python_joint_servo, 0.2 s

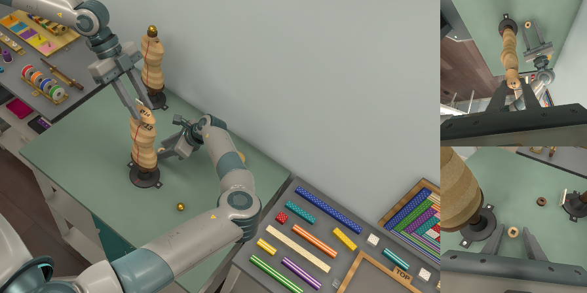R joints 85 21 -103 73 -54 56 -71, 658 24 26, -18 58 -80, 95 30 0, 48. L joints 123 35 -110 106 -45 50 148, 560 10 330, 0 -60 -80, 100 1 -1, 35. Torso joints 660. Base. Camera 51 -503 1199, 52 27 -81, 60 -79 13
right.servo_j([1.476, 0.367, -1.804, 1.279, -0.947, 0.976, -1.232])
right.gripper.move(0.048)
left.servo_j([2.150, 0.603, -1.927, 1.857, -0.791, 0.868, 2.582])
left.gripper.move(0.035)
torso.move(0.660)
base.move(0.000, 0.000, 0.000)

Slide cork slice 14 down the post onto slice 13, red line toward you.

right.servo_j([1.467, 0.365, -1.805, 1.273, -0.952, 0.971, -1.237])
left.servo_j([2.120, 0.606, -1.956, 1.887, -0.833, 0.814, 2.587])
left.gripper.move(0.032)
